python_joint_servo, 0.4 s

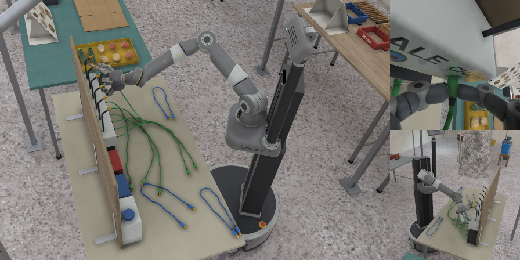R joints 41 61 61 92 58 -50 -41, 898 -68 1009, 86 -19 -47, 31 -53 79, 7, tips 0 -19 156, 30 102 174, 0 11 160, -30 95 176. Torso joints 742. Base. Camera 233 1498 2454, 5 -68 -73, -98 -16 9
arm.servo_j([0.710, 1.071, 1.059, 1.603, 1.014, -0.866, -0.710])
arm.gripper.move(0.007)
arm.move_thumb(0.000, -0.019, 0.156)
arm.move_index(0.030, 0.102, 0.174)
arm.move_middle(0.000, 0.011, 0.160)
arm.move_ring(-0.030, 0.095, 0.176)
torso.move(0.742)
base.move(0.000, 0.000, 0.000)

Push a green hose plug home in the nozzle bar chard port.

arm.servo_j([0.709, 1.069, 1.059, 1.604, 1.017, -0.868, -0.711])
arm.gripper.move(0.008)
arm.move_thumb(0.000, -0.021, 0.156)
arm.move_index(0.030, 0.103, 0.174)
arm.move_middle(0.000, 0.012, 0.160)
